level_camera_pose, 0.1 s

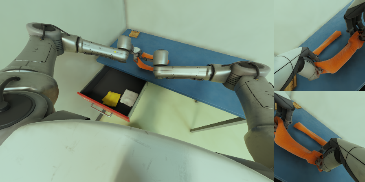R 161 531 493, 1 100 2, 46 -2 89, 0, tips 18 48 132, 25 65 136, 3 62 135, -11 56 131. L 0 530 586, 0 100 1, -56 1 -83, 0, tips 19 -51 131, 26 -63 135, 4 -56 133, -11 -56 131. Base. Head 14 60. Camera 728, 0 87 50, 100 0 0
R540633373501600502546498589000t500500500i500500500m500500500r500500500 L500633397500600501444501417000t500500500i500500500m500500500r500500500 B500500500 E500500

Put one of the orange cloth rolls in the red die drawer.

R534632373502600503545497589000t506542471i495468483m503484492r500501500 L494632396501600501444502417000t506461472i495528486m501511494r500499500
